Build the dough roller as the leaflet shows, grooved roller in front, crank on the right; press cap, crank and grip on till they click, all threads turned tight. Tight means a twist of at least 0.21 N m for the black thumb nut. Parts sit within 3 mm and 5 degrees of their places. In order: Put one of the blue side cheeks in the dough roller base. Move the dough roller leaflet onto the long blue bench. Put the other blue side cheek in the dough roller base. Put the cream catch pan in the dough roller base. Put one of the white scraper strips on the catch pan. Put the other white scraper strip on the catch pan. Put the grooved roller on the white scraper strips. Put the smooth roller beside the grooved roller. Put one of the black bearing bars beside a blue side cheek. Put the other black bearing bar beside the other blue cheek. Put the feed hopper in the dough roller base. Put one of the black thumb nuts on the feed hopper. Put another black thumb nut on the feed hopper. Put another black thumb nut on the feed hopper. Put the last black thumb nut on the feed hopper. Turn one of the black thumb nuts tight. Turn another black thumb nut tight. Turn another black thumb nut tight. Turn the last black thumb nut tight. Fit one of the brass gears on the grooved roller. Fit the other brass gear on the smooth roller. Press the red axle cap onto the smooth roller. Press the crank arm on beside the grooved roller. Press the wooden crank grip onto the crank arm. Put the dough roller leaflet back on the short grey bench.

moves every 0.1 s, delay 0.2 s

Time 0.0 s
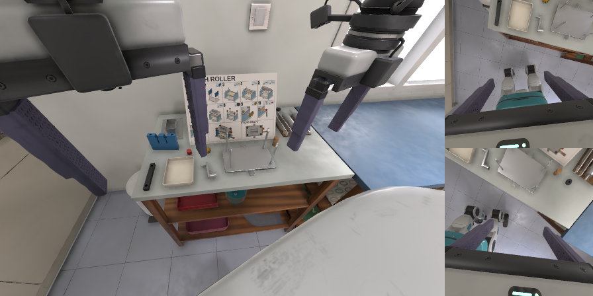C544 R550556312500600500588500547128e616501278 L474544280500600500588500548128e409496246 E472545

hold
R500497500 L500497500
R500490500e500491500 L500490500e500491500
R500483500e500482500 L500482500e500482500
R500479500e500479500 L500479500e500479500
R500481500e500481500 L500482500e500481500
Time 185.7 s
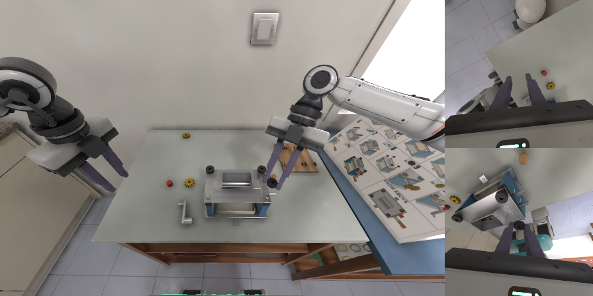C546 R530593296472583452586499448026e607545282 L425590301500600501531499595036e367530253 E500546

R499502498
hold
hold
R500503501
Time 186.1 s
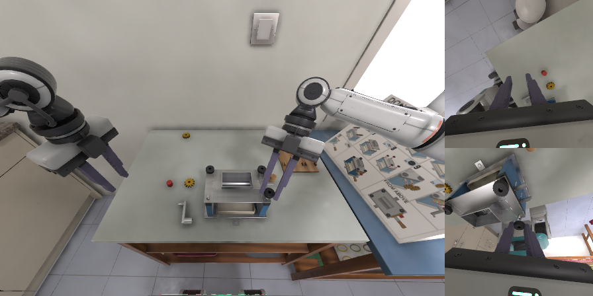C546 R529595294472582451587500451026e607546282 L425590300500600501531499595036e367530253 E500546

R500506501
R500508500499500501500
R500508500
R500507500500501500500
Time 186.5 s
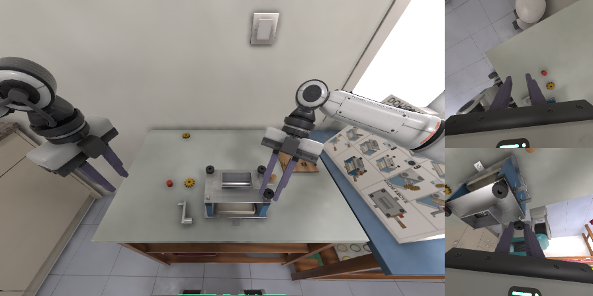C546 R529597294471582450587500451026e607547282 L425590300500600501531499595036e367530253 E500546

R500507500
R500503500
hold
hold
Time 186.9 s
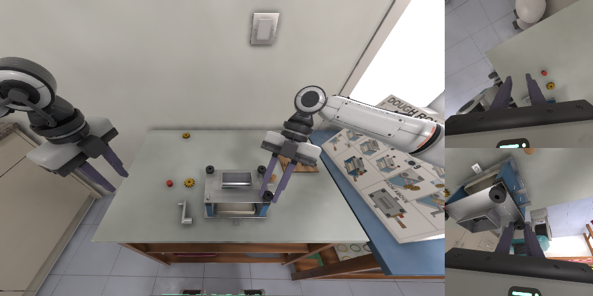C546 R529600294471582450587500450026e607548281 L425590300500600501531499595036e367530253 E500546

R499499500500500500510
hold
hold
hold
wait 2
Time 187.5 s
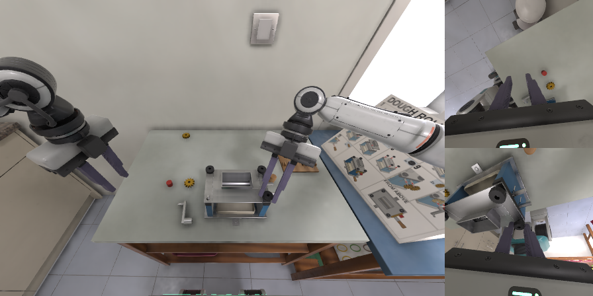C546 R529600294471582450587500450036e607548281 L425590300500600501531499595036e367530253 E500546

R501500501
R503495504e500494501
R504489506
R505487508
R504488508
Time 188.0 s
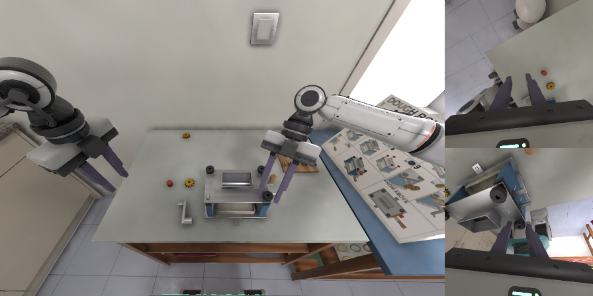C546 R529598295471582450587500450036e607546282 L425590300500600501531499595036e367530253 E500546

R502493504
hold
hold
hold
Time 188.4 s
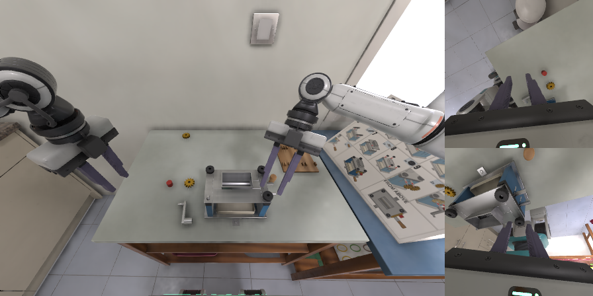C546 R531594298471582450587500450036e607545282 L425590300500600501531499595036e367530253 E500546

hold
R501501500
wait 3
R503497505501499500500
R507495514504499500507
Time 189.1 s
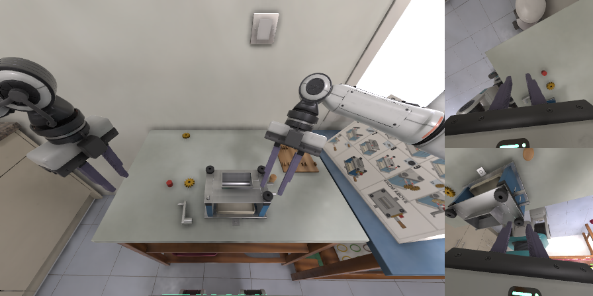C546 R531594298471582450587500450036e607545282 L425590300500600501531499595036e367530253 E500546

R515493528509498500500
R522493542515496500500
R527495552519495499500
R530497557520494498500e501487500
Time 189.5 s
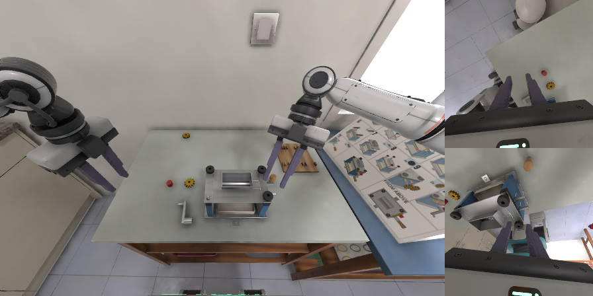C546 R536592307472586458588505453036e607542282 L425590300500600501531499595036e367530253 E500546

R531500559521494497500
R531500560522493496500
R531501559522493496500
R531503559521493495500
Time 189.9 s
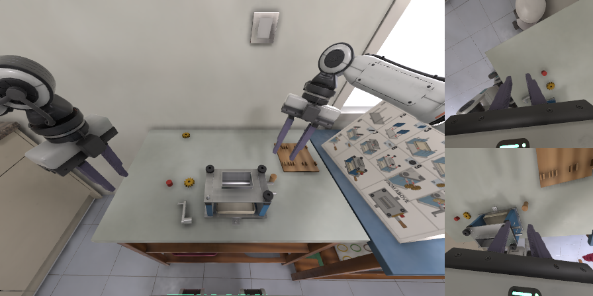C546 R549590332477596484592516464043e607537283 L425590301500600501531499595036e367530253 E500546

R531506560521494494500e499497501
R530510559522494493500
R530516557522493492500
R529523555521493492500
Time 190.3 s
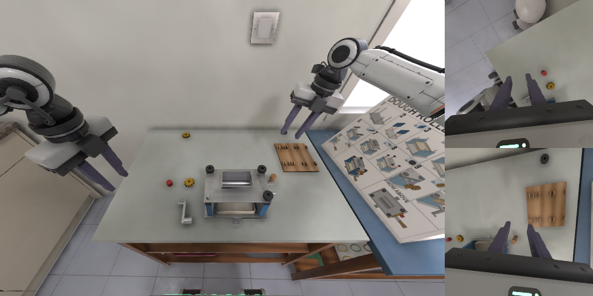C546 R563592359485598513596518480043e606537283 L425590300500600501531499595036e367530253 E500546

R526531551520494491500
R523536547520494491500
R518539541518495491500
R514538534515496492500e492520502
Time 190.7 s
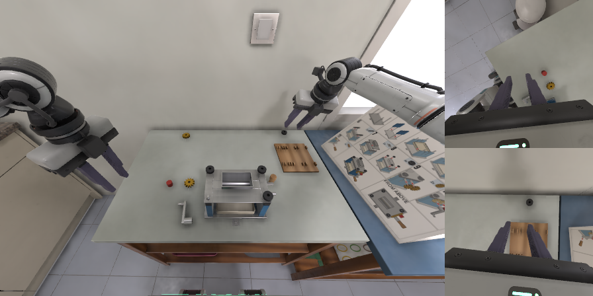C546 R575604382494591540599509494043e604545284 L425590300500600501531499595036e367530253 E500546

R508529523510497495500e492514503
R503517513506499498500e494509503
R500508506e497504501
hold
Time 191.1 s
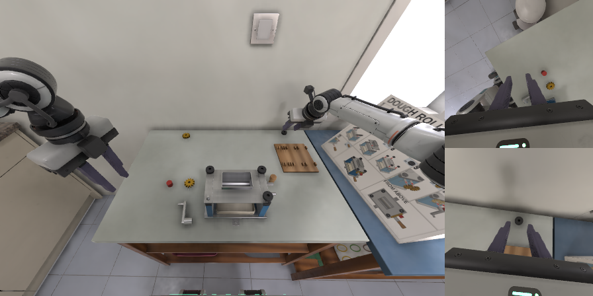C546 R580618395500583556600500501043e601551285 L425591300500600501531499595036e367530253 E500546

R500501500
hold
R500501500
R499506504
